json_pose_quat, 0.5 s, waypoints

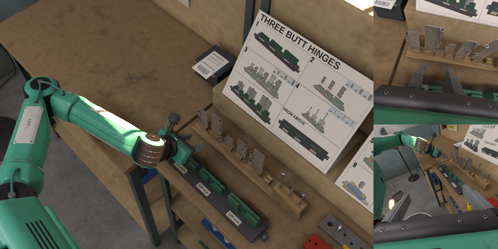R 373 -250 316, 22 90 -38, 96 -26 -5, 110. L 575 230 130, 76 4 -65, 5 -100 -1, 42. Base. Camera 174 -311 1227, 32 46 -83, 77 -64 -5
{"right": {"position": [0.373, -0.250, 0.316], "rotation": [0.353, -0.668, -0.496, -0.428], "gripper": 0.110}, "left": {"position": [0.575, 0.230, 0.130], "rotation": [0.013, -0.909, -0.021, -0.416], "gripper": 0.042}, "base": [0.000, 0.000, 0.000]}

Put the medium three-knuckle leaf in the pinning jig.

{"right": {"position": [0.374, -0.252, 0.315], "rotation": [0.353, -0.668, -0.496, -0.429]}, "left": {"position": [0.645, 0.142, 0.137], "rotation": [0.013, -0.909, -0.020, -0.416], "gripper": 0.048}}
